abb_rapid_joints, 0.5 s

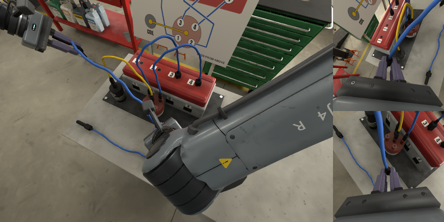R joints 134 8 -110 136 -65 -6 6, 377 -17 189, 52 7 -85, 45 -87 20, 14. L joints 116 29 -126 51 -50 67 -161, 675 221 285, 6 -67 -74, -87 33 -37, 15. Torso joints 404. Base. Head -10 64. Camera 221 -11 636, 43 -8 -90, -17 -98 0
T_ROB_R: MoveAbsJ [134.0,7.5,-109.5,135.6,-65.3,-5.7,5.8], vmax, fine, tool0;
T_ROB_R: g_MoveTo 13.9;
T_ROB_L: MoveAbsJ [116.0,28.9,-125.8,51.1,-49.5,67.3,-161.4], vmax, fine, tool0;
T_ROB_L: g_MoveTo 14.7;
Set_torso [403.6];
Set_base [0.0,0.0,0.0];
Set_head [-10.0,63.9];

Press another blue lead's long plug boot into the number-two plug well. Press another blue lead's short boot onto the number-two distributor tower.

T_ROB_R: MoveAbsJ [133.5,2.8,-112.0,132.4,-67.5,-17.7,20.6], vmax, fine, tool0;
T_ROB_R: g_MoveTo 0.0;
T_ROB_L: MoveAbsJ [108.0,12.7,-130.1,29.3,-42.6,88.3,-139.4], vmax, fine, tool0;
T_ROB_L: g_MoveTo 0.0;
Set_base [0.3,0.0,0.0];
Set_head [-10.2,63.9];
